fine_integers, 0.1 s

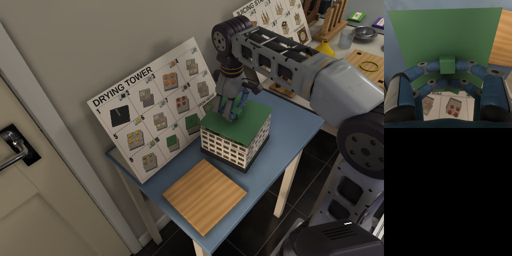R 677 -79 952, 1 0 -100, -15 99 0, 21, tips 18 -19 131, 18 18 131, -18 8 127, -18 -8 127. Camera 301 393 1538, 52 -44 -73, -71 -70 -9
67702,-7931,95169,-2423,31233,52,2098,1825,-1919,13098,1842,1780,13135,-1842,759,12707,-1842,-839,12717

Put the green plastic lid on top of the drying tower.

67702,-7932,94269,-2426,31242,50,614,1856,-1232,12723,1842,796,12661,-1842,815,12703,-1842,-886,12786
